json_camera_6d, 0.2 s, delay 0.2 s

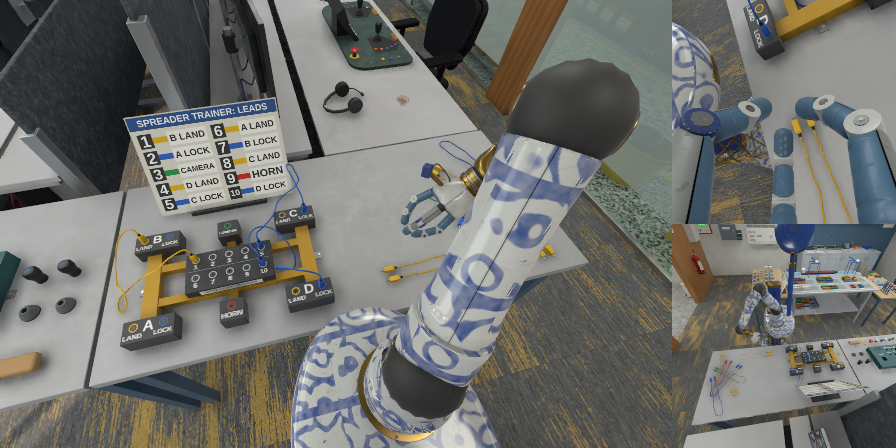R 171 7 699, -67 56 49, 43 -25 87, 24, tips 0 -20 147, 17 10 147, -17 9 146. Base. Camera 1583, 0 -58 -81
{"arm": {"position": [0.171, 0.007, 0.699], "rotation": [-0.608, -0.791, 0.074, 0.427, -0.247, 0.870], "gripper": 0.024, "thumb": [0.000, -0.020, 0.147], "index": [0.017, 0.010, 0.147], "middle": [-0.017, 0.009, 0.146]}, "base": [0.000, 0.000, 0.000]}

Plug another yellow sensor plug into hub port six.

{"arm": {"position": [0.189, 0.010, 0.713], "rotation": [-0.449, -0.834, 0.320, 0.581, 0.000, 0.814], "gripper": 0.024, "thumb": [0.000, -0.021, 0.147], "index": [0.017, 0.010, 0.147], "middle": [-0.018, 0.009, 0.146]}, "base": [0.000, 0.000, 0.000]}
